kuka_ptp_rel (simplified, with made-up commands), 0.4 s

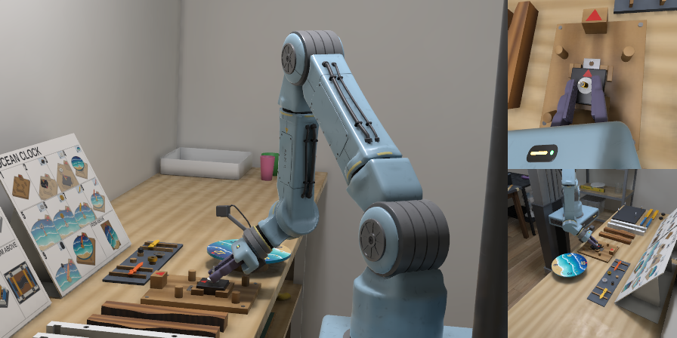R joints 54 44 -4 130 86 63 -8, 411 -286 47, 76 20 -61, 24 -97 -1, 22. Torso joints 506. Base. Camera 118 1311 534, 14 -98 -17, -99 -15 5

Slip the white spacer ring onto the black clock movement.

PTP_REL {A1 -0.04, A2 0.34, A3 -0.03, A4 -0.05, A5 0.22, A6 0.12, A7 -0.39}
GRIP(0.0)
